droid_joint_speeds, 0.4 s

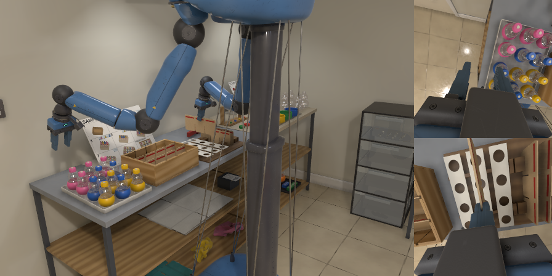R joints 18 3 107 4 -95 -16, 487 -332 208, 26 -1 -97, -2 -100 1, 2. L joints 40 23 94 13 -101 -35, 520 519 291, 34 0 -94, 0 -100 0, 44. Torso joints 845. Base. Camera -754 1197 740, 58 -75 -32, -79 -61 -3

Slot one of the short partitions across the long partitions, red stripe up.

[-0.64, -0.10, 0.13, -0.17, -0.01, 0.60, 1.00, 0.00, 0.00, 0.00, 0.00, 0.00, 0.00, 0.53, 0.000, 0.000, 0.000, 0.000]
